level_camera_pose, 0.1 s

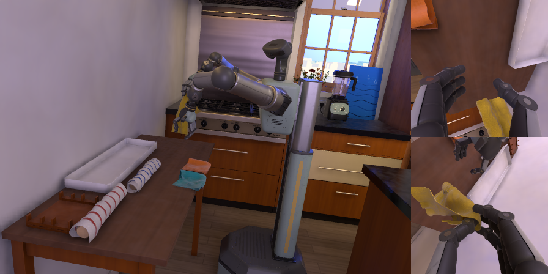R -96 229 1744, -48 72 -51, -52 -70 -50, 0, tips 0 -8 145, 23 -3 144, 0 8 149, -23 -3 144. L -92 414 1556, -23 94 24, -92 -29 27, 52, tips 0 35 145, 23 -34 147, 0 -34 147, -23 -34 147. Base. Camera 545, 2 27 96, 100 -8 0
R476557686452572449448430450000t500500500i500500500m500500500r500500500 L477603639477594524408471527052t500500500i500500500m500500500r500500500 B500500500

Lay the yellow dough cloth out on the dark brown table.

R474557687448573455443432454000t500513494m500487495 L478601642474592530413464534057t500503500i500498500m500498500r500498500
